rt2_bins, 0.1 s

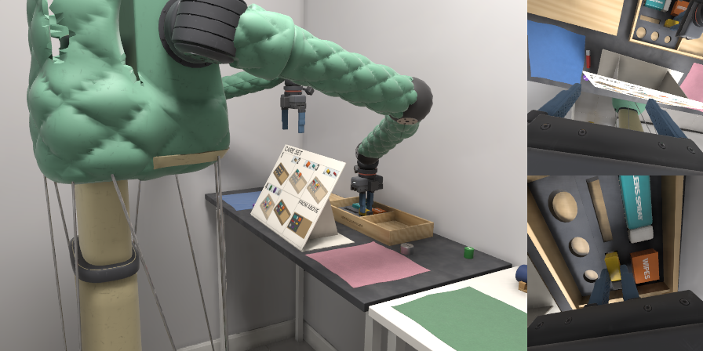R 805 178 48, 0 0 -100, 100 1 0, 19. L 603 362 336, 0 0 -100, 0 -100 0, 110. Base. Camera -241 -1148 537, 42 88 -21, 90 -43 -1

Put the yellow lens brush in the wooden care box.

0 128 128 126 128 128 128 255 128 128 128 128 128 128 0 128 128 128
